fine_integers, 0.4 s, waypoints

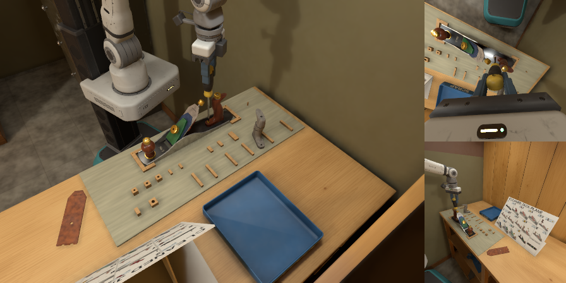R 502 -52 1033, 0 0 -100, -21 98 0, 31. Camera 893 -594 1510, -38 54 -75, 81 58 1
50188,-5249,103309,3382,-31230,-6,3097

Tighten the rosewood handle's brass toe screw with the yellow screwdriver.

49811,-5298,102693,3381,-31229,-5,2149
